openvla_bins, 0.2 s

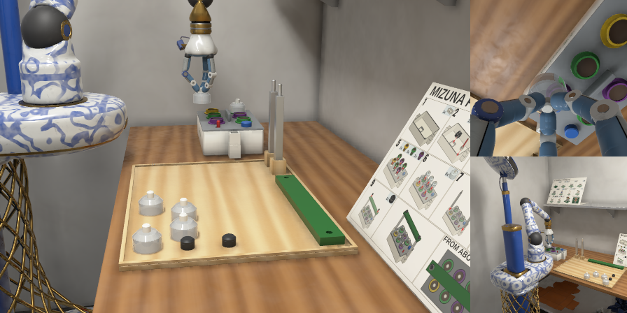R -96 -198 1456, 0 96 27, 97 -7 25, 9, tips 0 -13 145, 10 5 145, -12 6 145. Base. Camera 394, 0 -96 -28

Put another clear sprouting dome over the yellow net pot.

135 114 162 128 128 128 1 128 128 128 128 128 128 128 128 128 128 128 128
